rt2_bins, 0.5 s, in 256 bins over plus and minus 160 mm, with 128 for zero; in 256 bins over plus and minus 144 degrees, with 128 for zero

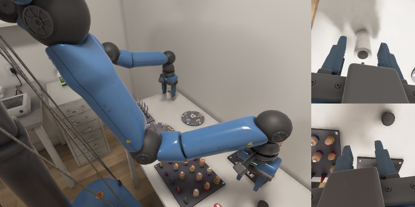R 362 -554 111, 0 0 -100, 0 -100 0, 40. L 645 31 48, 0 0 -100, 9 -100 0, 56. Base. Camera -40 -596 634, 55 60 -58, 71 -70 -5

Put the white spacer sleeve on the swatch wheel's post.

0 128 128 128 128 128 128 146 127 128 128 128 128 128 255 128 128 128
